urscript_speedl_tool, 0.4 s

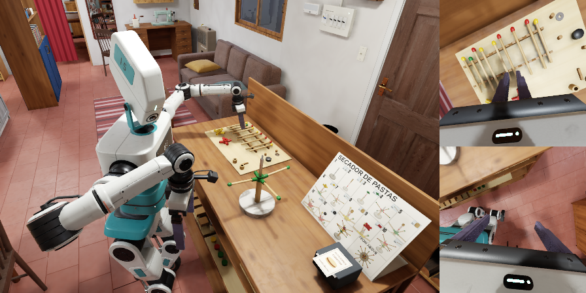R -98 659 540, 0 100 0, -11 0 -99, 128. L 150 831 1462, 20 98 7, 17 4 -99, 20. Base. Camera 949, 0 56 83, 100 -1 0

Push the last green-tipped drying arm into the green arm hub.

speedl(in_tool([0.000, 0.000, 0.000, 0.00, 0.00, 0.00]), a=5) # right
rq_move(0) # right
speedl(in_tool([-0.022, -0.251, 0.067, 0.03, -0.08, -0.51]), a=5) # left
rq_move(216) # left
set_base([0.000, 0.000, 0.000])
